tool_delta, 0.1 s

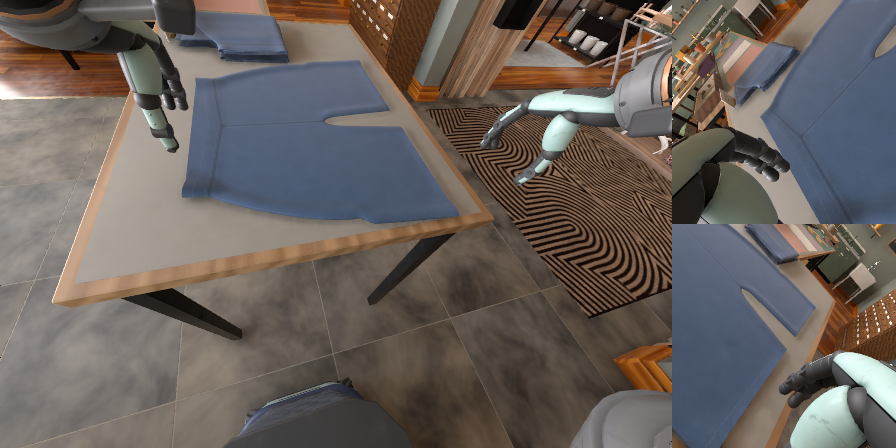R 264 186 246, 0 100 0, -25 0 97, 59, tips 13 5 105, 18 79 106, 4 75 105. L -165 170 236, 0 100 0, 25 0 -97, 64, tips 13 -1 105, 18 -77 106, 4 -78 105. Base. Head -16 33. Camera 327, 10 84 54, 99 -12 0

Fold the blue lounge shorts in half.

R504505521500500500494t500507500i500498501m500497500 L490488522500500500493t500495500i500503500m500505500 B500500500
